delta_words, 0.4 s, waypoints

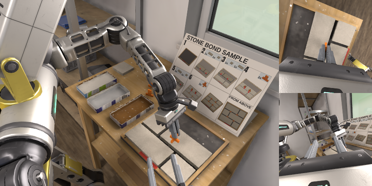R 58 503 302, -15 -16 98, 99 0 15, 52. L 132 632 494, 25 94 -22, -68 0 -74, 6. Base. Camera 726, 0 66 75, 100 0 0

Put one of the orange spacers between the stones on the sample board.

R right 0 tipaway 0 L right 6 down 21 near 34 cw 5 close 6 B500500500
